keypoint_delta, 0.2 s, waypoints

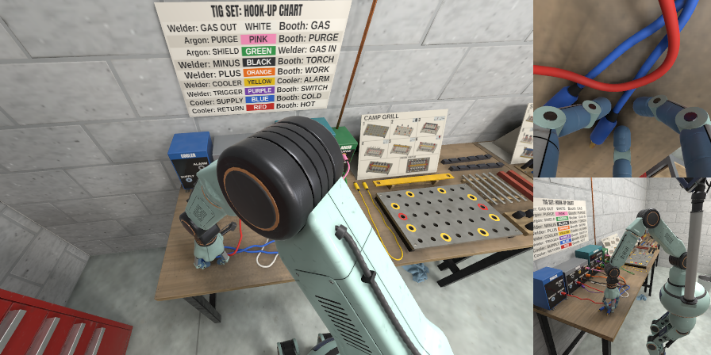R -181 669 258, -6 100 -2, 22 -1 -98, 27, tips 0 -21 147, 18 11 147, -19 11 147. Base. Head -8 46. Camera 685, 0 72 69, 100 0 0

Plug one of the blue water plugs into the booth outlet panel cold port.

R504501502493500491489500509t500505500i496497500m504497500
